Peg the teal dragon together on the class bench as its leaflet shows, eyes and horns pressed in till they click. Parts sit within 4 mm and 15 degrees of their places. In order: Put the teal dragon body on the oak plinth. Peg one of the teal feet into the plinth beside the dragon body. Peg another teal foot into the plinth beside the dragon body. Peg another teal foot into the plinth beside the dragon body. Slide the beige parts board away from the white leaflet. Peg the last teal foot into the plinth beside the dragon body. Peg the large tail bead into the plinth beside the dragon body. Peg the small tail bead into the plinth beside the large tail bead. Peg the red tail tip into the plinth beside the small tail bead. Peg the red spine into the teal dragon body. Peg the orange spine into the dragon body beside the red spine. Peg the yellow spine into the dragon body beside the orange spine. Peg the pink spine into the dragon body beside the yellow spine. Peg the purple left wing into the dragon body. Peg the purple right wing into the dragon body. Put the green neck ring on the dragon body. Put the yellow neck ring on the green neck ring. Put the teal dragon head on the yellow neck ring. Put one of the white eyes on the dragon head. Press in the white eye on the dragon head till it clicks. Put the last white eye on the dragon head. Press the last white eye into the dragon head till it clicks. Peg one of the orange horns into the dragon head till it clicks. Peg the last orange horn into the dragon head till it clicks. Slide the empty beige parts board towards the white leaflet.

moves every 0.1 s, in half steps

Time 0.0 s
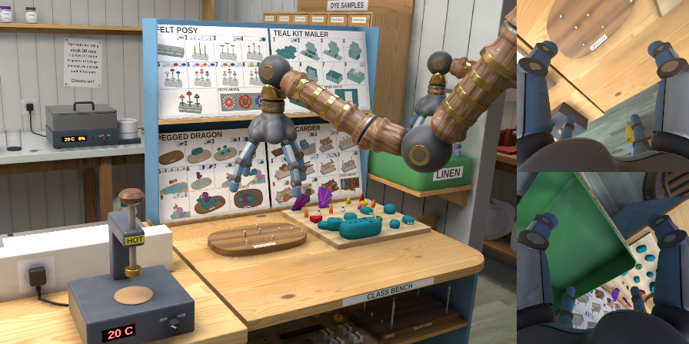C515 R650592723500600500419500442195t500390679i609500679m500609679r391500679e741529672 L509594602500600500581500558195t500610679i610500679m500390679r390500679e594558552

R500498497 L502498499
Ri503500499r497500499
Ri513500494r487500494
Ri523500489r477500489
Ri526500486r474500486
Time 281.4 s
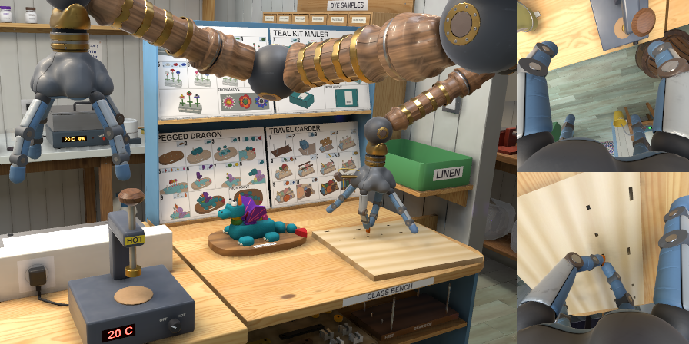C515 R586636649499600500559501581003t500488678i636500666m500511679r359500662e675509652 L423554480500600500553500585195t500610679i610500679m500390679r390500679e508518529

R454440488r501500501e457470516
R431440485501496498500e440478519
R419442483501496498500e427482519
R415442484501496498500e421480518
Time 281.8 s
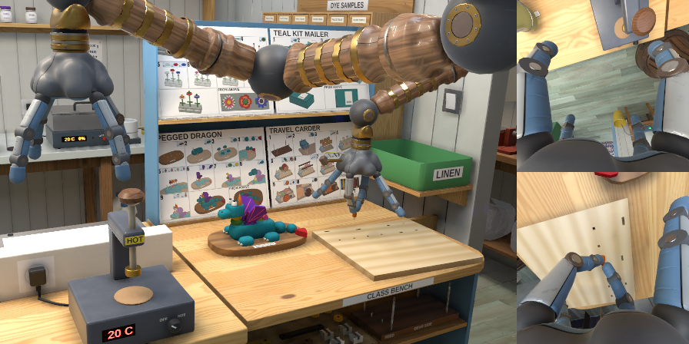C515 R572623647500600500557500582003t500488678i636500666m500511679r360500663e664503656 L423554480500600500553500585195t500610679i610500679m500390679r390500679e507518529

R415440484501494498500e420476515
R415442482e421480511
R415444482500496500500e416482508
R414452482501494498500
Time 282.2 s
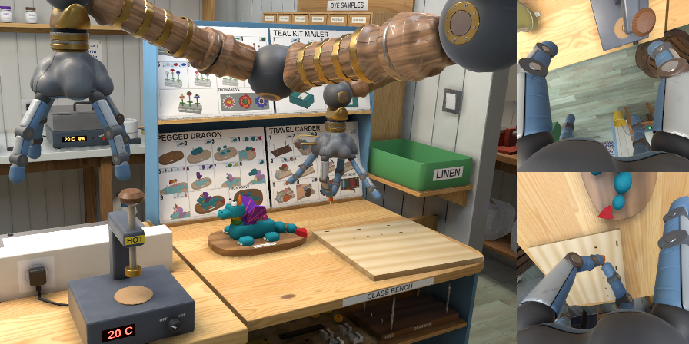C515 R553611644501600500554499584003t500488678i636500666m500511679r360500663e647497658 L423554480500600500553500585195t500610679i610500679m500390679r390500679e508518530

R408462480
R401474482502496501500
R399488481503494499500e392508490
R400496479e394514484
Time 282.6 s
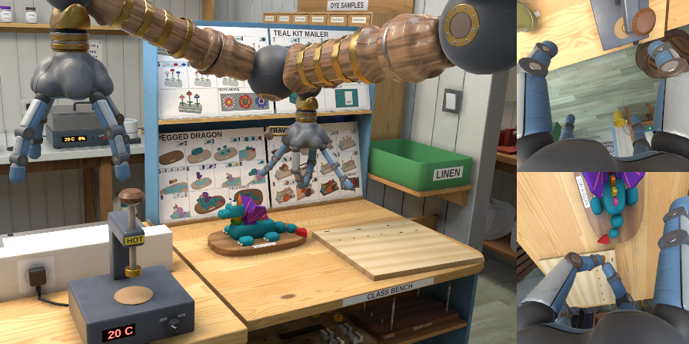C515 R534605641502600501551498586003t500488678i636500666m500511679r360500663e626497658 L423554480500600500553500585195t500610679i610500679m500390679r390500679e508518530

R400496477500496500500e400516479
R402498480500494500500e399516473
R400498479502494501500e395516467
R400496479
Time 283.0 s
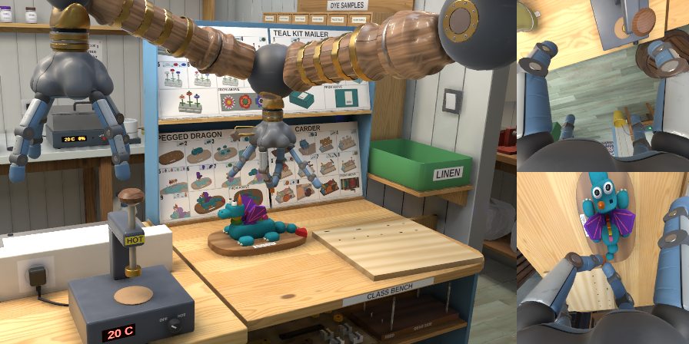C515 R509605636504600500547498588003t500488678i636500666m500511679r360500663e604500652 L423554480500600500553500585195t500610679i610500679m500390679r390500679e508518530

R403498481502496501500
R413498484502496501500
R429504484502496501500
R455510490e445514468
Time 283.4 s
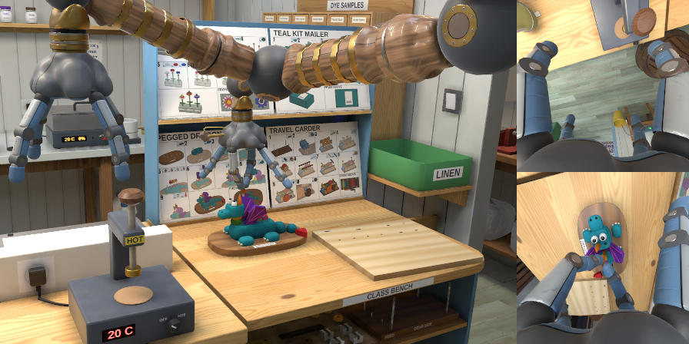C515 R489605633505600501545497589003t500488678i636500666m500511679r360500663e586504644 L423554480500600500553500585195t500610679i610500679m500390679r390500679e508518530

R476516495
R492510498
R501502498
hold
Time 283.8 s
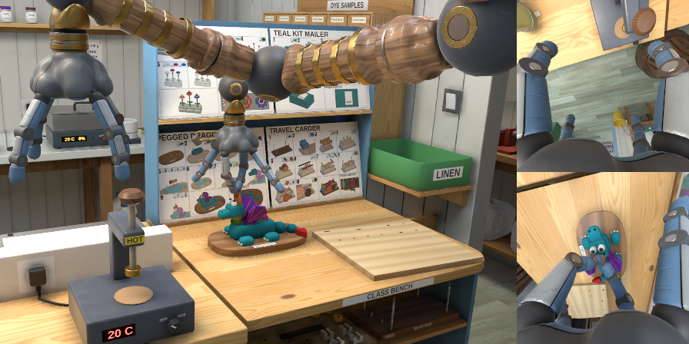C515 R486608632505600501544497590003t500488678i636500666m500511679r360500663e582505641 L423554480500600500553500585195t500610679i610500679m500390679r390500679e508518530

hold
hold
hold
hold
hold
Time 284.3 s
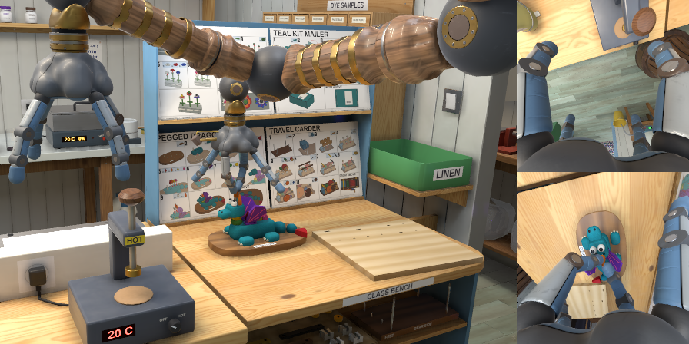C515 R486608632504600501544497590003t500488678i636500666m500511679r360500663e582505641 L423554480500600500553500585195t500610679i610500679m500390679r390500679e508518530

R499502497507494498500
R496508499511490497500m500497498r499500499
R499508497507492498500
R504506499503498499500
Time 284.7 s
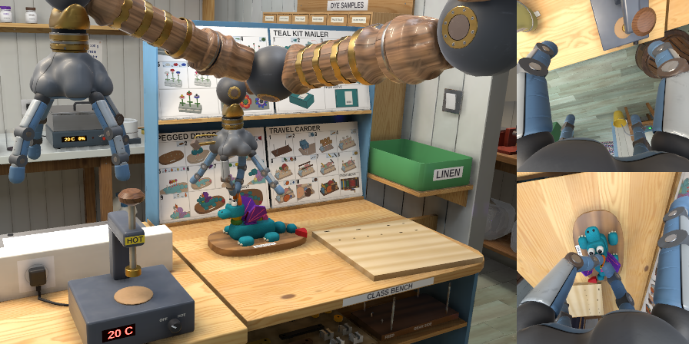C515 R485610632506600506540492591003t500488678i636500666m500511679r361500664e580505640 L423554480500600500553500585195t500610679i610500679m500390679r390500679e508518530

R504506499
R504504499
R503502499
hold
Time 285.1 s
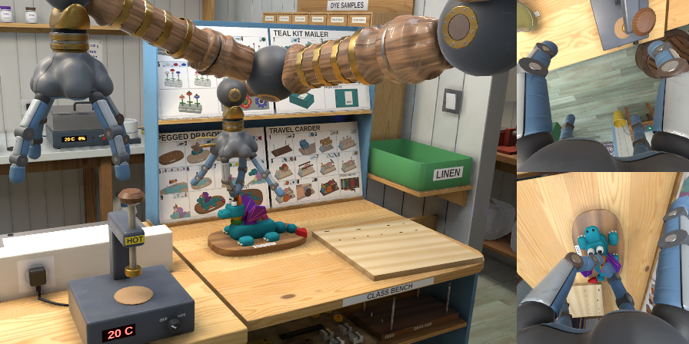C515 R485611633506600507540492591003t500488678i636500666m500511679r362500664e580506640 L423554480500600500553500585195t500610679i610500679m500390679r390500679e508518530

hold
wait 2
R501500498
R503504499
R503504499
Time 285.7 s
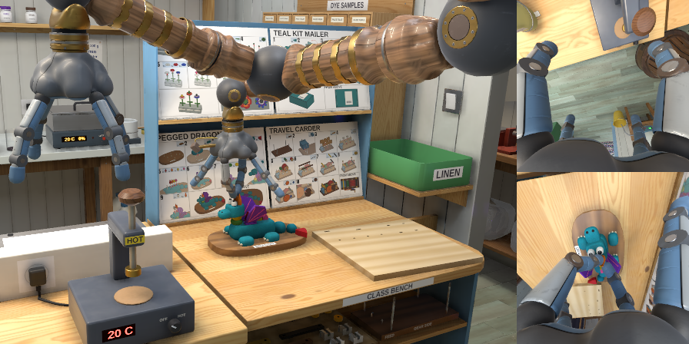C515 R485612633506600507540492591003t500488678i636500666m500511679r362500664e580506640 L423554480500600500553500585195t500610679i610500679m500390679r390500679e508518530

hold
hold
R501498496t500503499m500494497
R501500496t500510494i504500497m500484490r499500499
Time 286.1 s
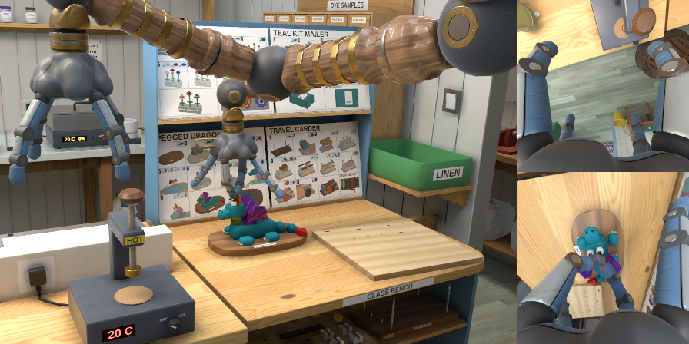C515 R485612633506600507540492591003t500488678i636500666m500511679r362500664e580506640 L423554480500600500553500585195t500610679i610500679m500390679r390500679e508518530

R503504499t500518489i502500499m500473481r501500501
R504506499t500522485i498500501m500467475r504500503
R504510499i495500504m500468476r505500503
R504514499i493500505r505500504
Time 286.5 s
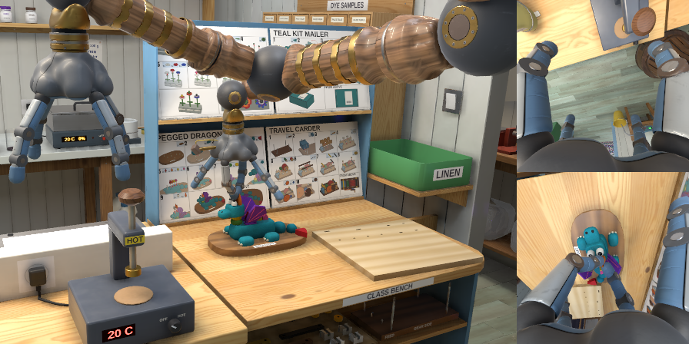C515 R486613633506600507540491591000t500490677i634500667m500509678r366500668e580507640 L423554480500600500553500585195t500610679i610500679m500390679r390500679e508518530

R504520499i492500505r505500504
R504526499i495500503r507500505
R505530497i496500502r504500502e489516488
R505534497i495500503r501500500
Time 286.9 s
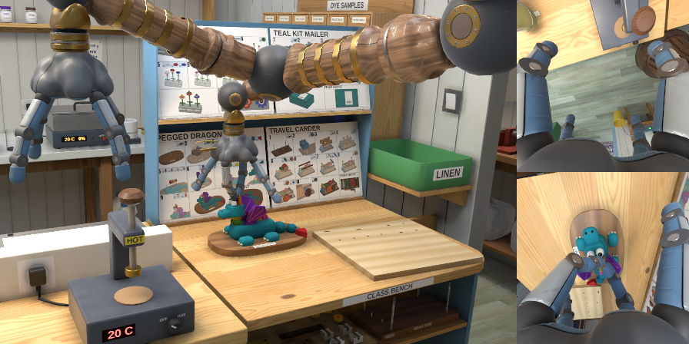C515 R486614633505600507540491591000t500491676i627500672m500510678r372500672e580508639 L423554480500600500553500585195t500610679i610500679m500390679r390500679e508518530

hold
R506530495i495500503
R506520495
R506510494
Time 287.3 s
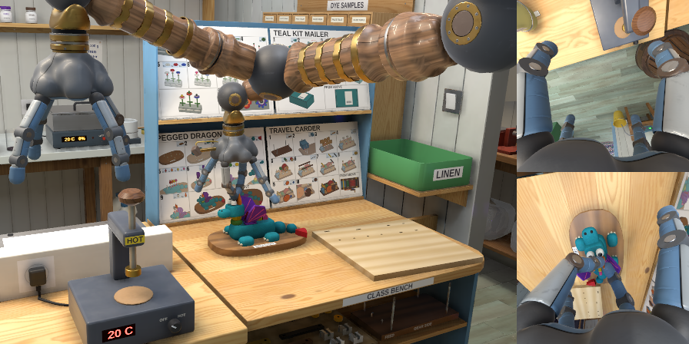C515 R485614634505600507540491591000t500492676i622500675m500510678r377500675e579508639 L423554480500600500553500585195t500610679i610500679m500390679r390500679e508518530

R506500494
R504494495
R504494495
hold
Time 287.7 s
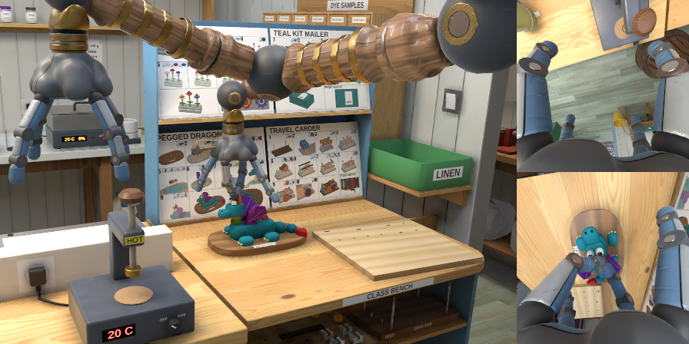C515 R486613633506600507540491591000t500491677i622500675m500510678r377500675e580507640 L423554480500600500553500585195t500610679i610500679m500390679r390500679e508518530

hold
hold
hold
hold
Rt500511493m500483489r497500498
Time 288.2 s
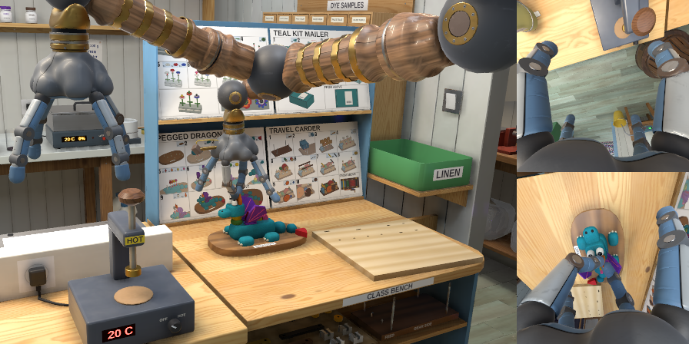C515 R486613633506600507540491591000t500491677i622500675m500510678r377500675e580507640 L423554480500600500553500585195t500610679i610500679m500390679r390500679e508518530

R501500498t500499500m500499500r499500500
Rm500501500
Rt500499500m500501500
Rt500499499m500502499
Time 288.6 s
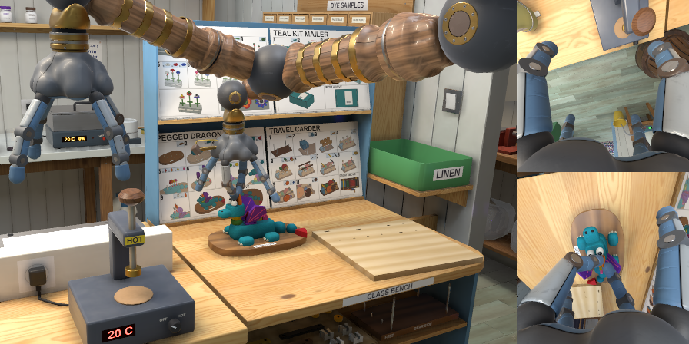C515 R486613633506600507540492591004t500489677i622500675m500512679r377500675e580507640 L423554480500600500553500585195t500610679i610500679m500390679r390500679e508518530

Rt500497500i502500499m500503499
Rt500496500i504500497m500504499r496500498
hold
R503492497t500497501i503500498
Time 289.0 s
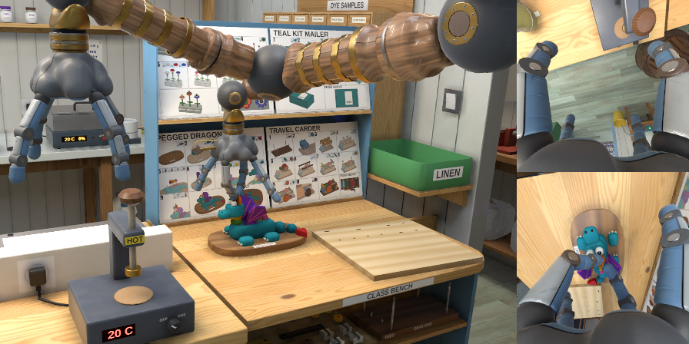C515 R486613633506600507540492591010t500486677i625500673m500515678r374500673e580507640 L423554480500600500553500585195t500610679i610500679m500390679r390500679e508518530

R503484497t500493502i507500496m500504501r495500496
R501482498t500488501i512500492m500510501r488500492
R501484498t500484501i515500489m500515501r490500493
R503486499t500482501i514500490m500518501r483500487
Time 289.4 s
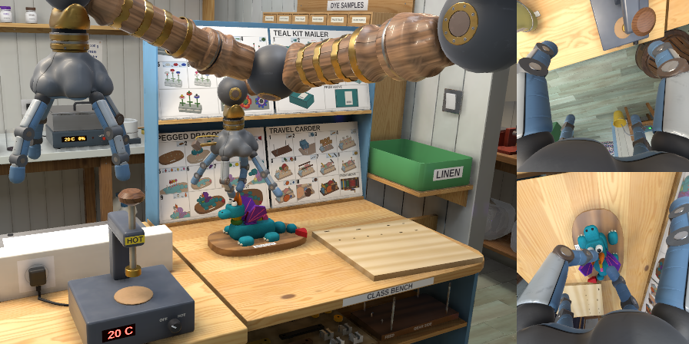C515 R486610633506600507540492591035t500472678i637500664m500526678r368500669e581506640 L423554480500600500553500585195t500610679i610500679m500390679r390500679e508518530

R503486499t500488501i510500492m500514501r488500491
R503484499r491500493
R501484496500498500500i503500498r495500496
R494490492500486500500r495500495e484496491
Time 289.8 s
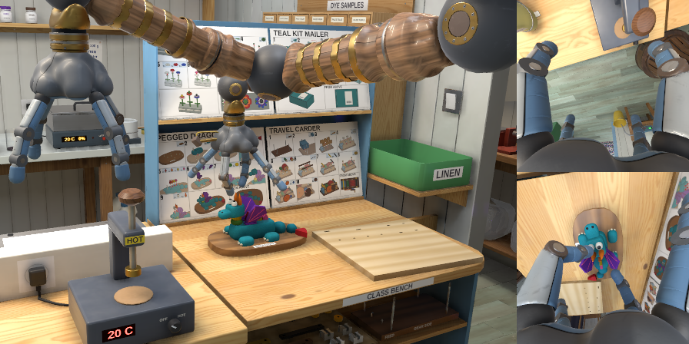C515 R486607633506600507538492592055t500462679i646500658m500537679r358500661e581504641 L423554480500600500553500585195t500610679i610500679m500390679r390500679e508518530

R490498486497474501500r496500496e485500489
R488500484496468501500
R490500486497468501500i502500498r497500497
R490506486497468501500i502500498r497500497
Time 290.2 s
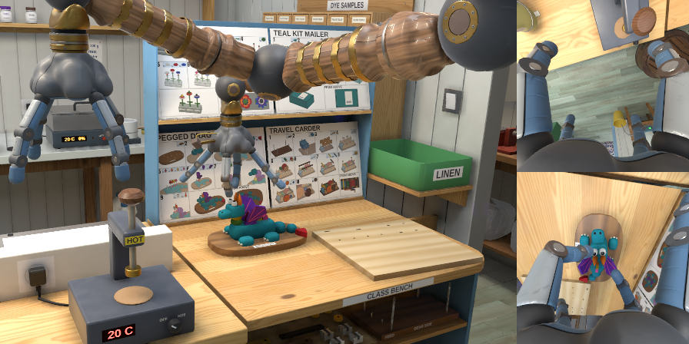C515 R483608630504600506515494599055t500462679i644500659m500537679r359500662e580504640 L423554480500600500553500585195t500610679i610500679m500390679r390500679e508518530

R489508488497468501500
R491510487497468501500r497500497
R491510487497468501500i503500497r497500497e485512489
R493512489496468501500r497500497e485512489
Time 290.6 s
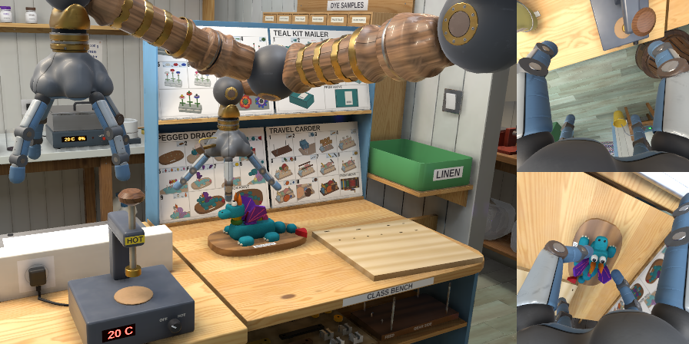C515 R480610628502600504489496599055t500462679i644500660m500537679r361500663e578506638 L423554480500600500553500585195t500610679i610500679m500390679r390500679e508518530

R494514492496468501500r497500497e487518488
R494514492497468501500r497500497e489518488
R495516490497470501500e487520488
R496518492497476501500r495500496e489522488
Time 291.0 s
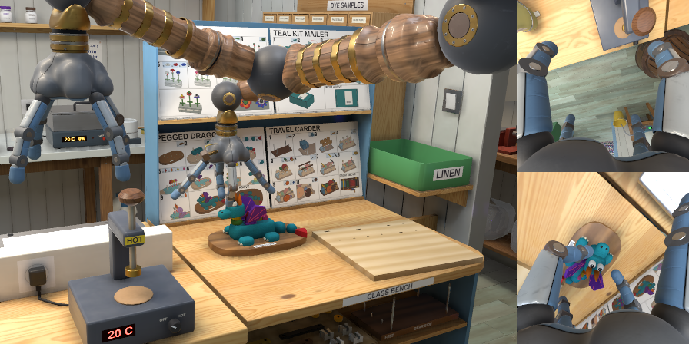C515 R479614626501600501466499594055t500462679i644500660m500537679r363500665e577509637 L423554480500600500553500585195t500610679i610500679m500390679r390500679e508518530

R497518495497480501500e489520488
R498522493497480501500
R498522493499482502500r495500496
R499518496r495500496
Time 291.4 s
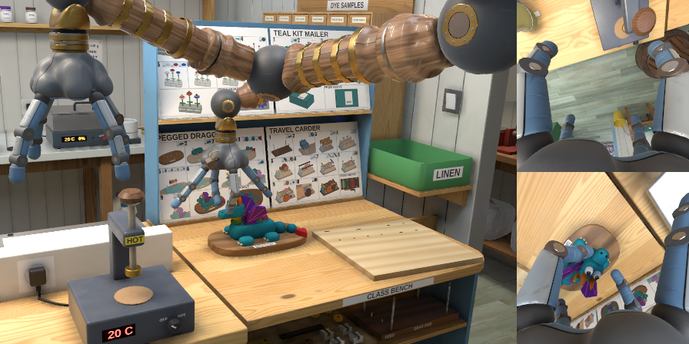C515 R478619625500600500453500588055t500462679i644500660m500537679r357500660e576512636 L423554480500600500553500585195t500610679i610500679m500390679r390500679e508518530

R501516496500498500500
R503516499
R503514499r498500498
hold
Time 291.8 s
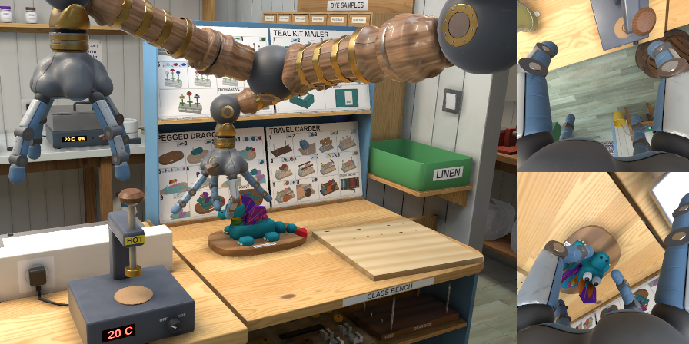C515 R478623625500600500453500588055t500462679i644500660m500537679r356500659e576515635 L423554480500600500553500585195t500610679i610500679m500390679r390500679e508518530

R503500499
R503498499t500503500i502500498m500496500r498500498
Rt500509500m500491500
Rt500505499m500497499r498500498
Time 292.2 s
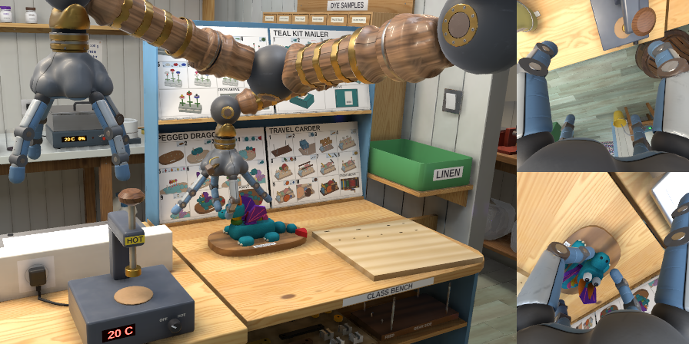C515 R478623625500600500453500588045t500468679i643500660m500532680r356500660e576515635 L423554480500600500553500585195t500610679i610500679m500390679r390500679e508518530

Ri501500499m500496498r499500499
Rt500502500i503500497m500497500r497500498
Rt500504500m500496500
hold
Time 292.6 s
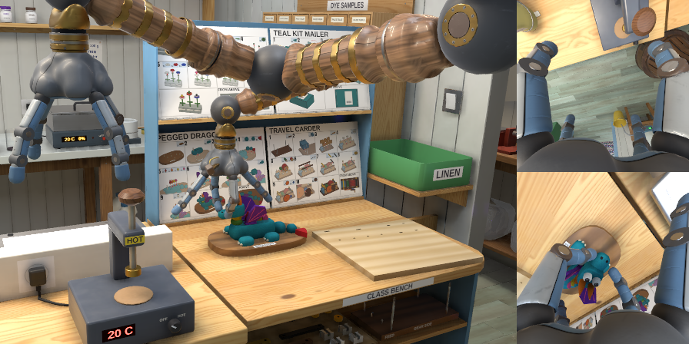C515 R478623625500600500453500588038t500471679i642500661m500529679r355500659e576515635 L423554480500600500553500585195t500610679i610500679m500390679r390500679e508518530

Rt500505500m500496500
Rt500501500i503500497m500498499r501500501
Rt500501500i504500496m500499500r499500500
Rt500501499i504500497m500498499r501500501
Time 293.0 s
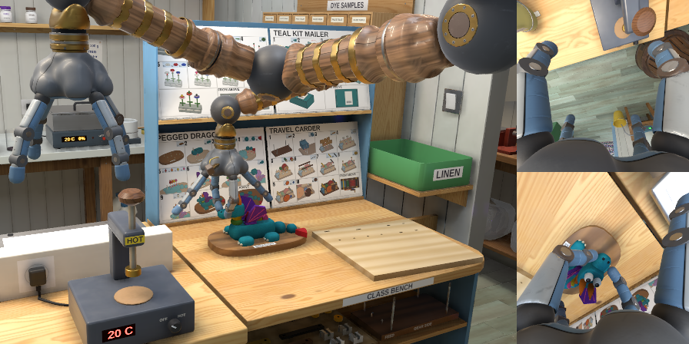C515 R478623625500600500453500588033t500473679i641500662m500526678r354500657e576515635 L423554480500600500553500585195t500610679i610500679m500390679r390500679e508518530

Ri503500497r503500503
Rt500501500i504500496m499500500r501500500
Ri501500499m499500500r499500499
Ri498500502r499500499
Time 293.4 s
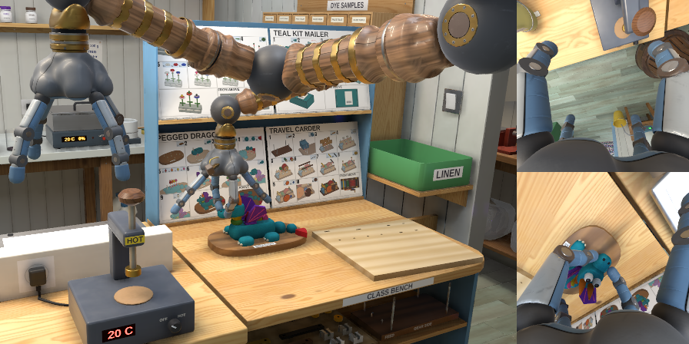C515 R478623625500600500453500588031t500474678i645500658m500525678r359500662e576515635 L423554480500600500553500585195t500610679i610500679m500390679r390500679e508518530

Ri496500504m500499500r499500499
Rr497500498
Rt500498500i499500501m500501500r496500497
R503500499t500496500i503500497m500505500
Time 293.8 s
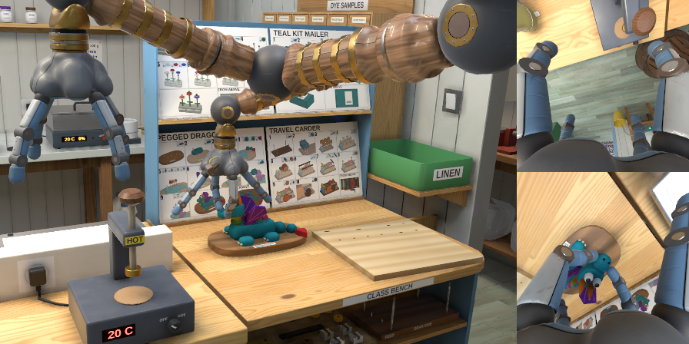C515 R478623625500600500453500588032t500474678i641500662m500525678r356500660e576515635 L423554480500600500553500585195t500610679i610500679m500390679r390500679e508518530

Rt500494501i505500496m500507501r497500497
Rr498500498
Rt500497500i504500496r496500497
R501492498t500499500i502500498
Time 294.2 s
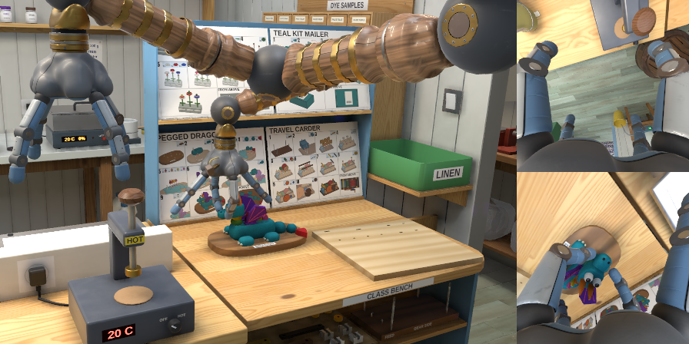C515 R478623625500600500453500588043t500468679i645500658m500531679r356500659e576515635 L423554480500600500553500585195t500610679i610500679m500390679r390500679e508518530

R501472498r497500497
R505450497t500497500m500503500r499500499e499476504
R512434495500496500500t500492500m500509500e505460512
R526426489500490500500t500486500m500514500e519458520
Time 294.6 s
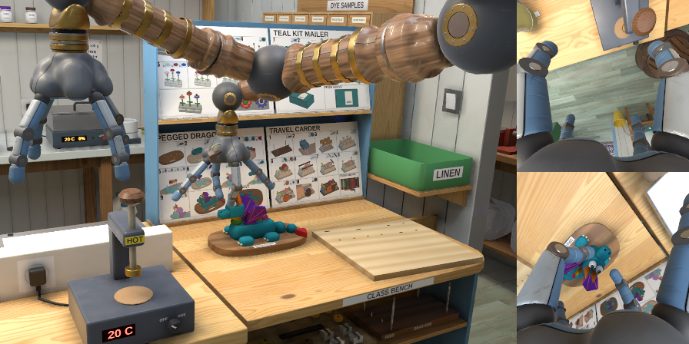C515 R479612625500600500451500587053t500463679i646500657m500536679r354500657e577509638 L423554480500600500553500585195t500610679i610500679m500390679r390500679e508518530

R557438484500480500500t500483500m500518500e542466532
R582454479500474500500t500482500m500519500e559468539
R598476474501472498500t500485500m500516500e562474538
R603492473499470497500e565486533
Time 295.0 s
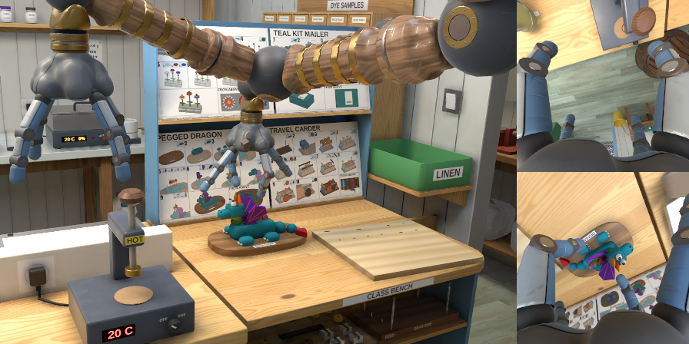C515 R497604620499600502435498576095t500442679i646500657m500557679r354500657e591500647 L423554480500600500553500585195t500610679i610500679m500390679r390500679e508518530

R603496473499470497500e566490531
R603500473499472497500e563490526
R603504471499472497500e562492521
R601498473499472497500e561486519 Le497494497
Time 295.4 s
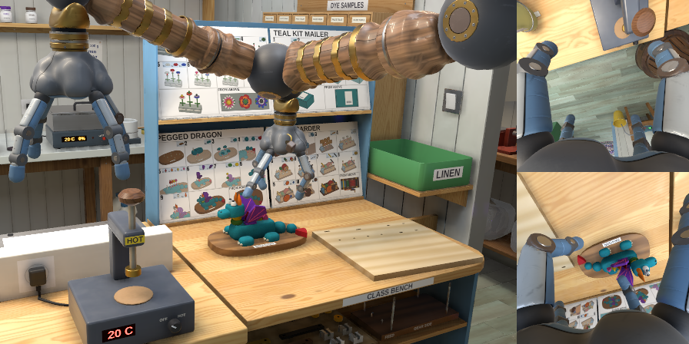C515 R520603615499600501420498560100t500440679i646500657m500560679r354500657e608496654 L423553480500600500553500585195t500610679i610500679m500390679r390500679e508517530

R604502469499472497500e558492516
R603500471501470498500e560490515
R600496474501470498500e561486513
R601500471499472497500e560484510
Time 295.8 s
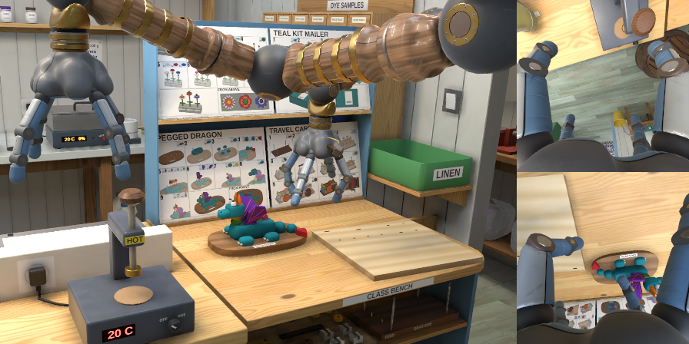C515 R542604609499600502408498540100t500440679i646500657m500560679r354500657e623493657 L423554480500600500553500585195t500610679i610500679m500390679r390500679e508518530

R601506471501472498500
R599512472501472496500
R594526473501472496500
R590538473501472498500e543508503
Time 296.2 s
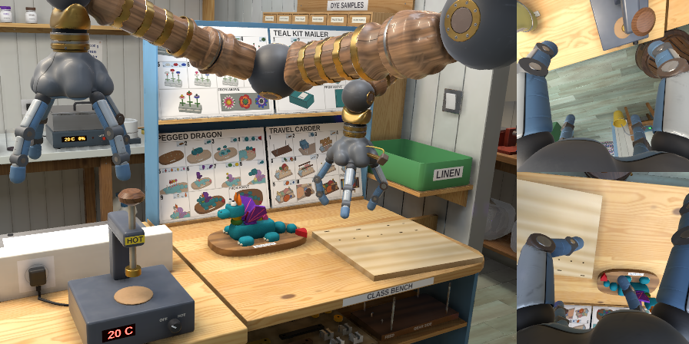C515 R564608603499600503402499518100t500440679i646500657m500560679r354500657e637491659 L423554480500600500553500585195t500610679i610500679m500390679r390500679e508517530

R587550475501472498500e539516502 Le496504499
R585554476501472498500e538522499 Le496502499
R585554476501472498500e534526498
R585554476501472498500e534526498
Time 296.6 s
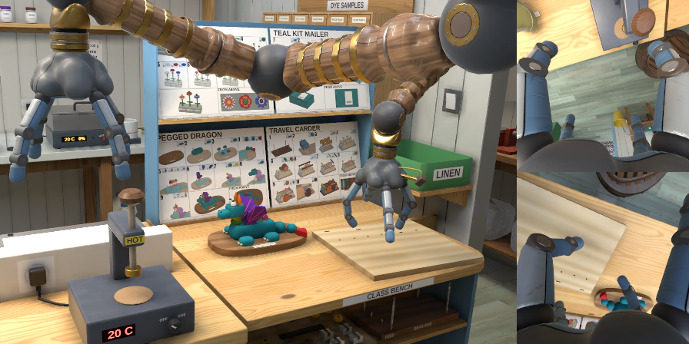C515 R583621599499600503400499496100t500440679i646500657m500560679r354500657e646496659 L423554480500600500553500585195t500610679i610500679m500390679r390500679e508518530

R585556476501472498500e535530496
R585556476501472498500e559550491
R583554475500472500500e581562483
R579550476500474500500e592566474
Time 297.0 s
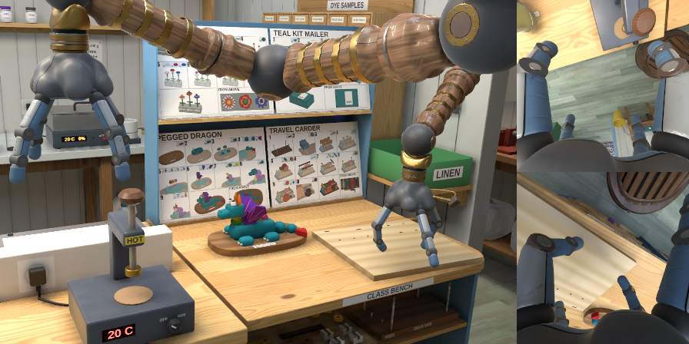C515 R599632595498600503403499476100t500440679i646500657m500560679r354500657e661506656 L423554480500600500553500585195t500610679i610500679m500390679r390500679e508518530

R560538483503480499500e585564470
R542528486503486499500e597570459
R535524488501490498500e615580439
R533520489500492500500e620580422
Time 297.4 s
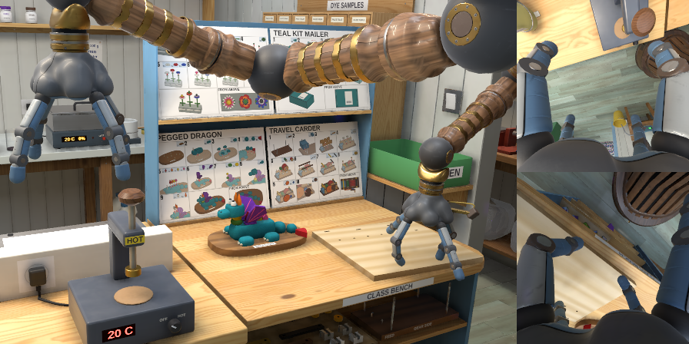C515 R611640592499600503407500463100t500440679i646500657m500560679r354500657e685522646 L423554480500600500553500585195t500610679i610500679m500390679r390500679e508518529

R528516492502492501500e611580411
R521512492503494499500e584566424
Re538536459
hold
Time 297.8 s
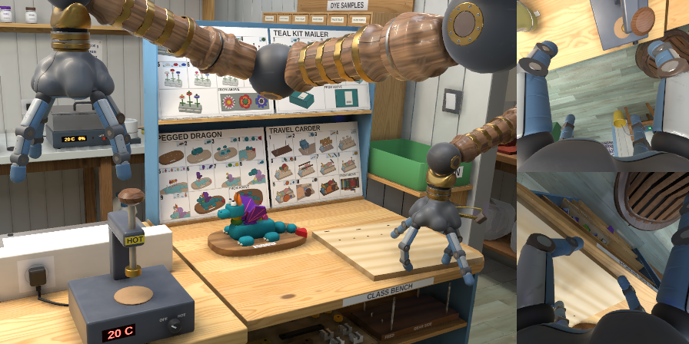C515 R615642591498600503409500459100t500440679i646500657m500560679r354500657e703535631 L423553480500600500553500585195t500610679i610500679m500390679r390500679e507518529

R498500499500500500500
hold
hold
hold
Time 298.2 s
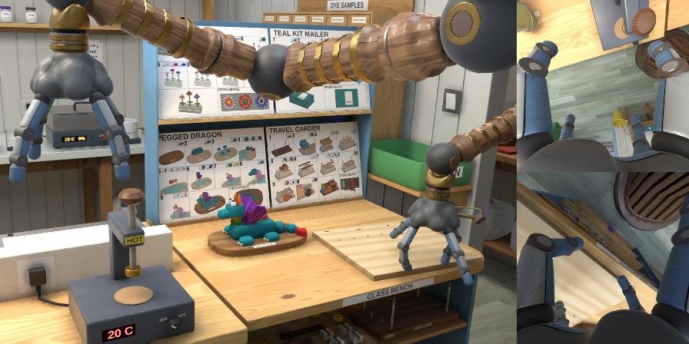C515 R614643591498600503409500459100t500440679i646500657m500560679r354500657e703534630 L423554480500600500553500585195t500610679i610500679m500390679r390500679e508518529

hold
hold
hold
R501508498e508524480
